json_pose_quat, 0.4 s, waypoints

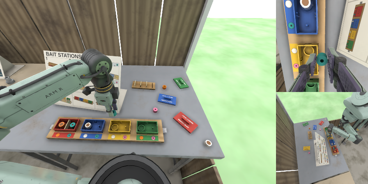R 541 55 104, 1 -1 -100, 98 -21 1, 23. Base. Camera 236 -14 522, 69 -12 -72, -17 -98 0
{"arm": {"position": [0.541, 0.055, 0.104], "rotation": [0.005, 0.778, 0.628, 0.000], "gripper": 0.023}, "base": [0.000, 0.000, 0.000]}

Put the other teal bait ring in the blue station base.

{"arm": {"position": [0.518, 0.133, 0.086], "rotation": [0.001, 0.774, 0.633, -0.001], "gripper": 0.019}}
